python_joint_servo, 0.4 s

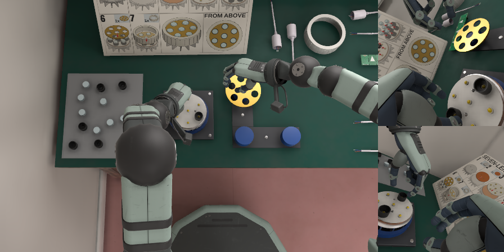R joints 116 19 38 90 -8 -19 -50, 534 19 131, -16 33 -93, 56 81 19, 17, tips 12 25 104, 20 55 105, 5 55 105, -9 34 55. L joints 137 -3 -8 118 -26 13 -29, 497 151 91, 0 0 -100, -87 49 0, 19, tips 13 -17 104, 13 -62 105, 6 -37 62, -8 -34 55. Torso joints 661. Base. Camera 202 140 1106, 23 -1 -97, -1 -100 1
right.servo_j([2.031, 0.327, 0.657, 1.570, -0.146, -0.332, -0.866])
right.gripper.move(0.017)
right.move_thumb(0.012, 0.025, 0.104)
right.move_index(0.020, 0.055, 0.105)
right.move_middle(0.005, 0.055, 0.105)
right.move_ring(-0.009, 0.034, 0.055)
left.servo_j([2.399, -0.058, -0.135, 2.059, -0.458, 0.226, -0.508])
left.gripper.move(0.019)
left.move_thumb(0.013, -0.017, 0.104)
left.move_index(0.013, -0.062, 0.105)
left.move_middle(0.006, -0.037, 0.062)
left.move_ring(-0.008, -0.034, 0.055)
torso.move(0.661)
base.move(0.000, 0.000, 0.000)

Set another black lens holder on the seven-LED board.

right.gripper.move(0.018)
right.move_thumb(0.012, 0.024, 0.104)
right.move_middle(0.005, 0.054, 0.105)
left.servo_j([2.281, 0.132, -0.275, 1.830, -0.554, 0.062, -0.650])
left.gripper.move(0.020)
left.move_middle(0.006, -0.036, 0.061)
